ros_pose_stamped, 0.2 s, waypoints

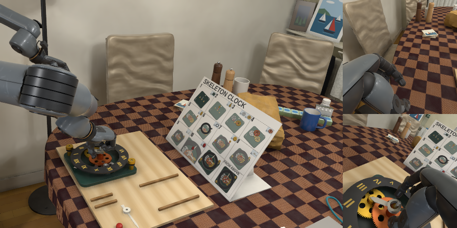R 472 -192 73, 14 18 -97, 98 8 16, 23, tips 17 19 124, 26 73 125, 6 44 75, -13 40 66. L 496 167 175, 18 -51 -84, -87 -48 10, 13, tips 16 -26 123, 25 -67 125, 6 -43 74, -13 -40 67. Base. Camera -12 -1092 736, 59 68 -44, 79 -61 11
right_pose: {position: {x: 0.4725, y: -0.1917, z: 0.0726}, orientation: {x: -0.668, y: -0.736, z: -0.113, w: 0.006}}
right_gripper: {position: 0.0226}
right_thumb: {thumb_x: 0.0165, thumb_y: 0.0192, thumb_z: 0.1238}
right_index: {index_x: 0.0259, index_y: 0.0731, index_z: 0.1248}
right_middle: {middle_x: 0.0056, middle_y: 0.0436, middle_z: 0.0747}
right_ring: {ring_x: -0.0131, ring_y: 0.0402, ring_z: 0.0663}
left_pose: {position: {x: 0.4958, y: 0.1673, z: 0.1751}, orientation: {x: 0.834, y: -0.475, z: 0.214, w: 0.182}}
left_gripper: {position: 0.0129}
left_thumb: {thumb_x: 0.0163, thumb_y: -0.0256, thumb_z: 0.1234}
left_index: {index_x: 0.0253, index_y: -0.0669, index_z: 0.1250}
left_middle: {middle_x: 0.0056, middle_y: -0.0433, middle_z: 0.0744}
left_ring: {ring_x: -0.0131, ring_y: -0.0403, ring_z: 0.0667}
base: {forward: 0.0000, left: 0.0000, turn_left: 0.000}

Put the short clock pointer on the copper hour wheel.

right_pose: {position: {x: 0.4727, y: -0.1912, z: 0.0724}, orientation: {x: -0.666, y: -0.738, z: -0.107, w: 0.005}}
right_thumb: {thumb_x: 0.0167, thumb_y: 0.0193, thumb_z: 0.1239}
right_index: {index_x: 0.0260, index_y: 0.0730, index_z: 0.1248}
right_middle: {middle_x: 0.0056, middle_y: 0.0435, middle_z: 0.0748}
right_ring: {ring_x: -0.0132, ring_y: 0.0402, ring_z: 0.0664}
left_pose: {position: {x: 0.4956, y: 0.1674, z: 0.1750}, orientation: {x: 0.834, y: -0.475, z: 0.214, w: 0.182}}
left_gripper: {position: 0.0135}
left_thumb: {thumb_x: 0.0164, thumb_y: -0.0255, thumb_z: 0.1235}
left_index: {index_x: 0.0247, index_y: -0.0670, index_z: 0.1250}
left_middle: {middle_x: 0.0056, middle_y: -0.0433, middle_z: 0.0745}
left_ring: {ring_x: -0.0131, ring_y: -0.0403, ring_z: 0.0668}
base: {forward: -0.0001, left: 0.0000, turn_left: 0.000}
